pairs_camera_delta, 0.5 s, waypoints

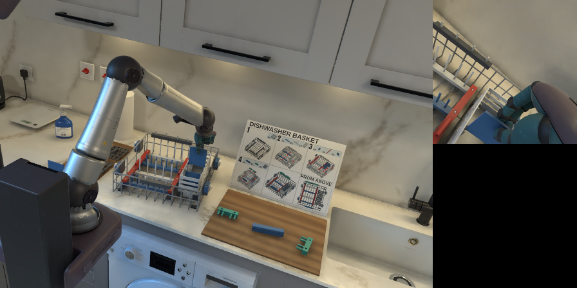R -71 24 1489, -16 84 52, 16 -50 85, 0, tips 16 40 124, 24 54 125, 7 52 125, -10 43 56, -22 42 51. Base. Camera 900, 13 -87 -47

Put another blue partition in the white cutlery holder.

position x=-6 y=+42 z=+23 rotation rx=+0.1 ry=-0.4 rz=-0.3 grip=+1 thumb thumb_x=+5 thumb_y=+28 thumb_z=-13 index index_x=-3 index_y=-13 index_z=-5 middle middle_x=-2 middle_y=-13 middle_z=-7 ring ring_x=+0 ring_y=-1 ring_z=+0 little little_x=+0 little_y=+0 little_z=+0 | base forward=+0 left=+0 turn_left=+0.0
